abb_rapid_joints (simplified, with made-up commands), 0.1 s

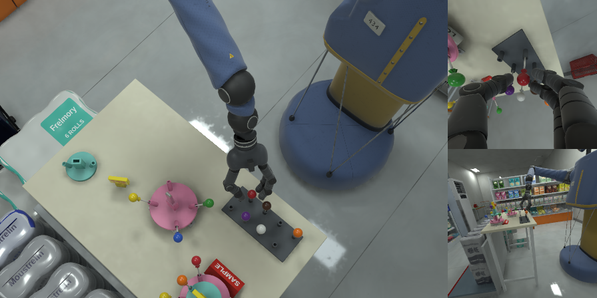R joints 120 36 -125 124 -36 -6 29, 714 -19 955, 31 44 -84, -82 57 -1, 33, tips 0 -29 177, 15 27 178, -15 27 178. Torso joints 619. Base. Camera 1018 132 2260, -26 -21 -94, -66 75 1
MoveAbsJ [119.8,36.4,-124.7,124.4,-35.7,-5.7,29.0], v10, fine, tool0;
g_MoveTo 33.1;
Set_thumb [0.0,-28.9,176.8];
Set_index [15.2,26.8,178.2];
Set_middle [-15.2,26.7,177.8];
Set_torso [618.7];
Set_base [0.0,0.0,0.0];

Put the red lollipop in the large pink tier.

MoveAbsJ [119.9,36.5,-124.7,124.5,-35.7,-5.8,28.9], v20, fine, tool0;
g_MoveTo 31.5;
Set_thumb [0.0,-25.9,176.8];
Set_index [15.2,24.2,178.3];
Set_middle [-15.2,24.6,177.8];
Set_base [0.1,0.0,0.0];
